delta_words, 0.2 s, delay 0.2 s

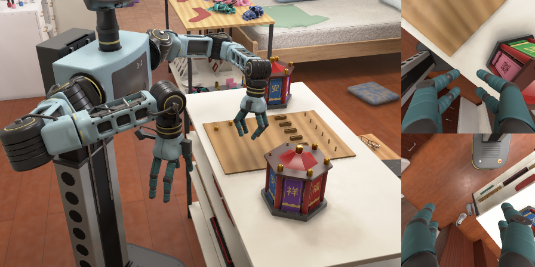R -79 665 892, 0 100 0, 40 0 92, 112, tips 19 -66 131, 19 66 131, -19 66 131, -19 -66 131. L 156 790 1319, -10 98 -18, 85 -1 -52, 28, tips 19 22 131, 19 -22 131, -19 -22 131, -19 22 131. Base. Camera 979, -1 51 86, 100 1 0

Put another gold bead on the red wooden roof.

R right 0 tipaway 0 L left 41 down 33 away 112 cw 17 tipleft 1 open 1t500500500i500500500m500501500r500500500 B500500500
